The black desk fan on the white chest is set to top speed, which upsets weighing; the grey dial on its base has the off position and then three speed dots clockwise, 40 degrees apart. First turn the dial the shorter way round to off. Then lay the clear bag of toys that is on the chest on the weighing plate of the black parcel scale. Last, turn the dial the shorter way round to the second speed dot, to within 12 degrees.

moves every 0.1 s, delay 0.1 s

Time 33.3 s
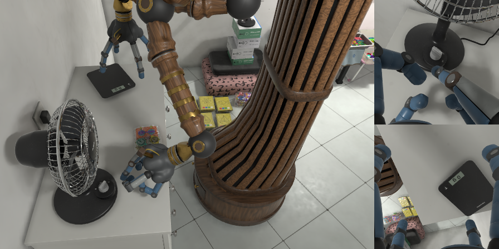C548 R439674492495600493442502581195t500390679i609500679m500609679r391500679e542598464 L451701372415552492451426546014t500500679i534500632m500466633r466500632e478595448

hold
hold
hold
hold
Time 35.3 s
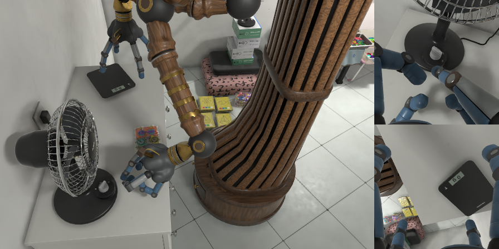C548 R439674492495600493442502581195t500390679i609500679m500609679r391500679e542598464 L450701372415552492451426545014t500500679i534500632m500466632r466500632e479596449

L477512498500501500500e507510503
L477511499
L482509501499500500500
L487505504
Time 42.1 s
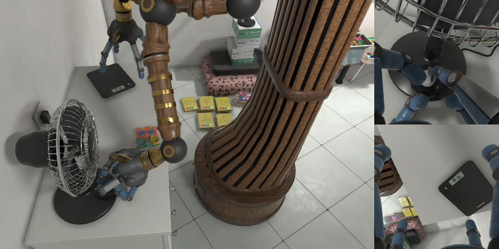C548 R439674492495600493442503581195t500390679i609500679m500609679r391500679e542598464 L430708373415552493451426546015t500500678i534500632m500466632r466500632e479597450

R504501494497492500500 L510497508t500499499
R506502489495486501500 L518495510
R508503484493480501500 L525493508t500500501e501500505
R509504481492476502500 L530490503497502500500
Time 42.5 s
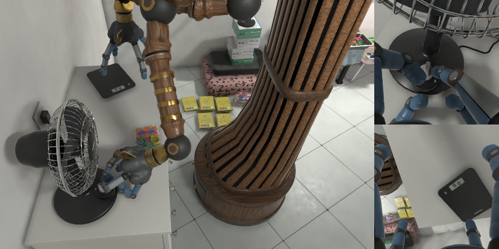C548 R441675488496599487429506570195t500390679i609500679m500609679r391500679e544600466 L435707375415552492451426546014t500499677i534500632m500466632r466500632e480597454

R509505479491475502500 L531488497493505500500e505507501
R509505479490476503500 L530487490491506501500e504508494
R509505479490476504500 L528486483491506501500e506511491
R509506479490476505500 L526485478492506500500e508513490
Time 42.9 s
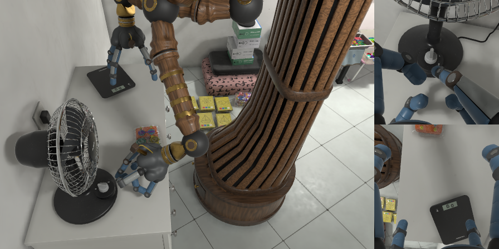C548 R445677478499596473408510537195t500390679i609500679m500609679r391500679e546605469 L449701373414551492454432557015t500500679i534500632m500466632r466500632e482600453

R509506480490477506500 L524484475493505500500
R509506480490477507500 L521486477494503501500
R509506480490477507500 L516488480496502501500
R509506480489478508500 L510492487497501501500
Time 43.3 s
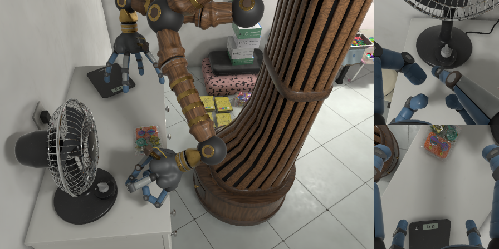C548 R449680467503592460400503500195t500390679i609500679m500609679r391500679e549611474 L459695362414551493458438566015t500500679i534500632m500466632r466500632e485605448

R509507480489478509500e502511510 L505496495
R509508480489478510500
R509507479488479510500 L501499501500500500500
R509507480488480511500
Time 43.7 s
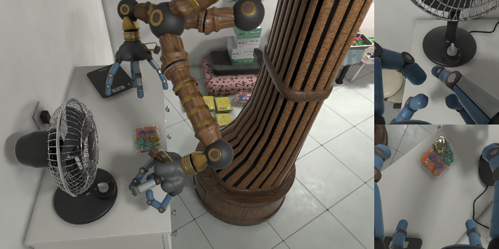C548 R452683457507585447407487467195t500390679i609500679m500609679r391500679e551617480 L460694360414550493459439568015t500500679i534500632m500466632r466500632e486606447

R509507480488480512500
R509508479488480513500
R509508479489481513500
R509508479490485511500e501507509
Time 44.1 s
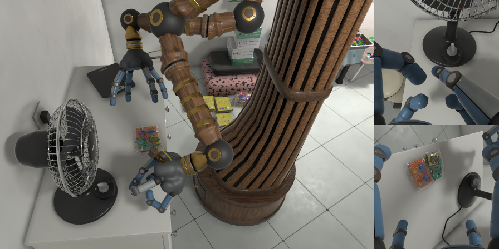C548 R456687447511576436426463444195t500390679i609500679m500609679r391500679e553623487 L460694360414550493459439568015t500500679i534500632m500466632r466500632e486606447

R508507481492490508500e502503504
R506505487495495505500e501501502
hold
hold
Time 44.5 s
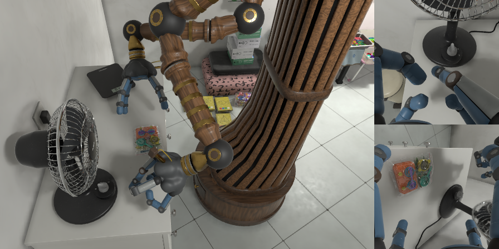C548 R459689440512570430439450439195t500390679i609500679m500609679r391500679e554624488 L460694360414550493459439568015t500500679i534500632m500466633r466500632e486606447

R501499501
R501499501500500500500
R501499501
hold
R502498502
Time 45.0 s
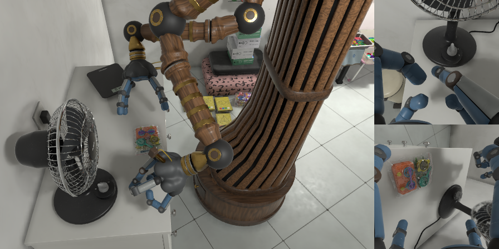C548 R459689440512570430438450439195t500390679i609500679m500609679r391500679e554624488 L460694360414550493459439568015t500500679i534500632m500466632r466500632e486606447

hold
hold
hold
Lt500506503i501500505m500499505r499500505
Lt500532511i512500525m500488525r489500525
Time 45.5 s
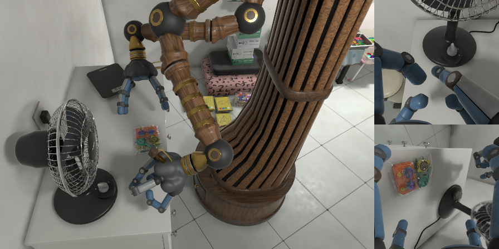C548 R459689440512570430438450439195t500390679i609500679m500609679r391500679e554624488 L460694360414550493459439568016t500501679i534500633m500466633r465500633e486606447

Lt500571511i540500544m500460544r460500544
Lt500586502i560500540m500440540r441500540
Lt500576489i557500521m500443521r443499521
hold
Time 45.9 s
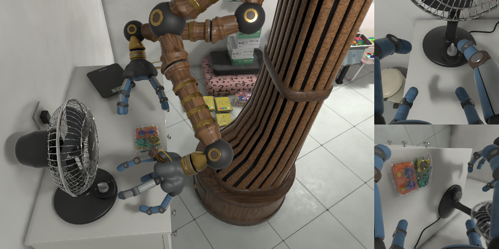C548 R459689440512571430438450439195t500390679i609500679m500609679r391500679e554624488 L460694360414550493459439568162t500591687i590500681m500409681r410500680e486606447

Li514500499m500485498
Li510500498m500491498r490500498
Lr493500499
hold
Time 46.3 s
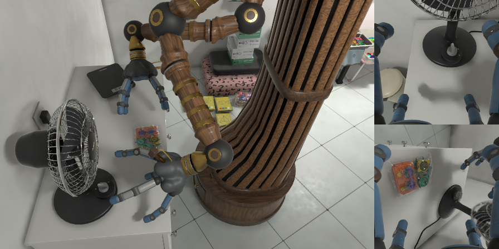C548 R459689440512571430438450439195t500390679i609500679m500609679r391500679e554624488 L460694360414550493459439568196t500609679i608500679m500392679r392500679e486606447

Lm500498500
hold
R501502497t500502500i499500500m500499500r501500500
R502506488t500504501i494500502m500494502r506500502
R504511479t500502500i498500500m500498500r502500500
